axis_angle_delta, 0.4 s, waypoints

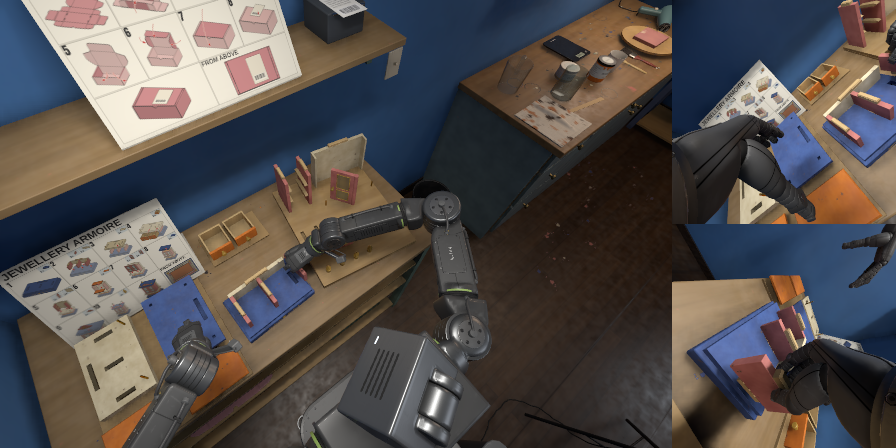R 524 -63 115, 41 4 -91, -8 100 0, 6, tips 12 29 104, 22 47 105, 4 47 105, -9 34 48, -18 34 44. L 423 244 246, 0 0 -100, -100 0 0, 81, tips 13 10 103, 18 -89 104, 3 -90 105, -11 -90 102, -24 -88 86. Base. Camera 115 125 1069, 40 -34 -85, -60 -80 4

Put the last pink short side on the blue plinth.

right position: -0.6 1.8 -1.2; rotation: 0.74 0.56 0.38 0.3; gripper: 0.0; thumb: 0.5 3.3 -1.8; index: -0.6 -1.7 -0.9; middle: 0.0 -1.7 -1.0; ring: 0.0 0.0 0.0; little: 0.0 0.1 -0.1
left position: 0.0 0.0 0.0; rotation: -0.04 -1.00 -0.08 0.1
base: 0.0 0.0 0.0
